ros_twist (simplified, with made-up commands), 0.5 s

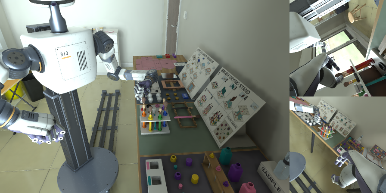R 401 -300 274, -15 9 -98, 50 87 0, 33, tips 16 23 124, 24 71 125, 6 71 125, -10 40 66, -21 39 59. L 350 242 147, 76 -62 -21, 62 78 -6, 9, tips 15 -30 125, 15 -64 126, 6 -44 70, -10 -41 62, -22 -40 55. Base. Camera 911 -441 680, -54 67 -51, 78 62 -1

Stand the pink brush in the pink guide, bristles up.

right_twist: {linear: {x: 0.000, y: 0.000, z: 0.000}, angular: {x: 0.00, y: 0.00, z: 0.00}}
right_gripper: {position: 0.033}
right_thumb: {thumb_x: 0.000, thumb_y: 0.000, thumb_z: 0.000}
right_index: {index_x: 0.000, index_y: 0.000, index_z: 0.000}
right_middle: {middle_x: 0.000, middle_y: 0.000, middle_z: 0.000}
right_ring: {ring_x: 0.000, ring_y: 0.000, ring_z: 0.000}
right_little: {little_x: 0.000, little_y: 0.000, little_z: 0.000}
left_twist: {linear: {x: 0.114, y: 0.143, z: 0.020}, angular: {x: 0.00, y: 0.84, z: 0.53}}
left_gripper: {position: 0.008}
left_thumb: {thumb_x: 0.000, thumb_y: 0.000, thumb_z: 0.000}
left_index: {index_x: 0.000, index_y: 0.002, index_z: 0.000}
left_middle: {middle_x: 0.000, middle_y: 0.000, middle_z: 0.002}
left_ring: {ring_x: 0.000, ring_y: 0.000, ring_z: 0.002}
left_little: {little_x: 0.001, little_y: 0.001, little_z: 0.005}
cmd_vel: {linear: {x: 0.000, y: 0.000}, angular: {z: 0.000}}
